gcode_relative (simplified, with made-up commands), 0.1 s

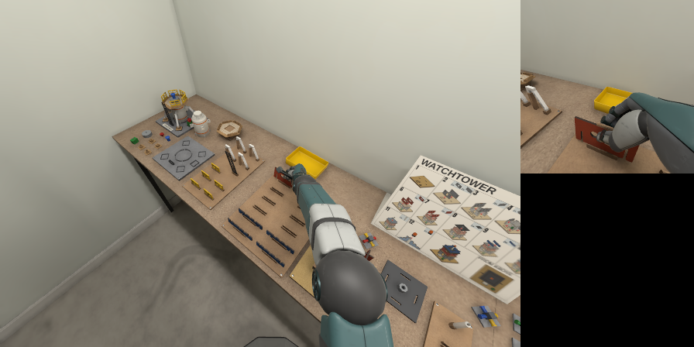R 45 801 58, -45 37 -81, 63 78 0, 0, tips 16 41 124, 24 54 125, 7 53 125. Base. Head 91 50. Camera -61 251 732, -1 64 -77, 100 1 0

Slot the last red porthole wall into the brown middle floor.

G91 G1 X2.9 Y-0.5 Z13.9 A0.1 B0.0 C-0.3 S0.2
